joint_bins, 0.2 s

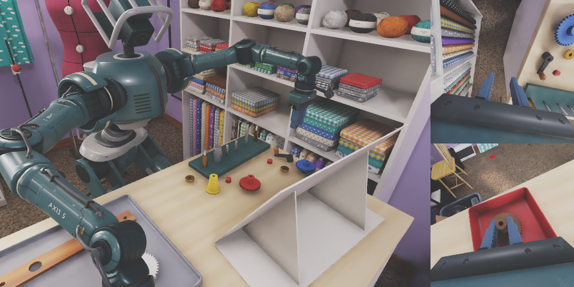R joints 103 62 -114 61 71 -45 -136, 627 -615 43, 60 -39 -70, -55 -83 -1, 21. L joints 110 29 -109 59 110 -91 10, 590 233 88, 0 -1 -100, -31 -95 1, 35. Torso joints 279. Base. Camera 740 -705 520, -39 77 -51, 88 48 4

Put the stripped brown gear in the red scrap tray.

128 127 128 127 129 127 127 2 128 128 128 128 128 128 128 81 128 128 128 128
